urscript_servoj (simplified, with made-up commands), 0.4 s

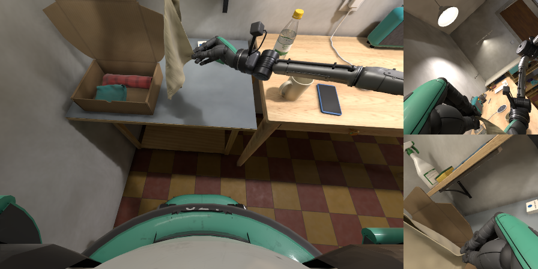R joints 84 42 -101 89 46 13 110, 587 21 218, -7 97 -25, 99 9 5, 0, tips 14 44 125, 22 50 125, 4 50 126, -13 47 122, -28 49 110. L joints 115 40 -114 66 10 68 87, 576 78 395, -2 -69 -72, 2 72 -69, 0, tips 14 -42 126, 22 -51 126, 6 -48 126, -13 -47 122, -27 -49 110. Torso joints 233. Base. Head 0 55. Camera 129 0 543, 46 0 -89, 0 -100 0
right: servoj([1.4671, 0.7288, -1.7676, 1.5451, 0.8088, 0.2237, 1.9195])
right: rq_move(255)
right: set_thumb([0.014, 0.044, 0.125])
right: set_index([0.022, 0.050, 0.125])
right: set_middle([0.004, 0.050, 0.126])
right: set_ring([-0.013, 0.047, 0.122])
right: set_little([-0.028, 0.049, 0.110])
left: servoj([2.0057, 0.6954, -1.9855, 1.1540, 0.1693, 1.1931, 1.5140])
left: rq_move(255)
left: set_thumb([0.014, -0.042, 0.126])
left: set_index([0.022, -0.051, 0.126])
left: set_middle([0.006, -0.048, 0.126])
left: set_ring([-0.013, -0.047, 0.122])
left: set_little([-0.027, -0.049, 0.110])
set_torso([0.233])
set_base([0.000, 0.000, 0.0000])
set_head([0.0012, 0.9592])

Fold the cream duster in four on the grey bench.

right: servoj([1.5463, 0.7755, -1.8163, 1.6101, 0.7680, 0.1366, 1.9037])
right: set_thumb([0.018, 0.074, 0.111])
right: set_index([0.019, 0.034, 0.118])
right: set_middle([0.005, 0.042, 0.121])
left: servoj([2.0885, 0.7725, -2.0904, 1.3138, 0.2055, 1.0204, 1.5021])
left: set_thumb([0.018, -0.076, 0.110])
left: set_index([0.019, -0.031, 0.117])
left: set_middle([0.004, -0.039, 0.121])
set_torso([0.235])
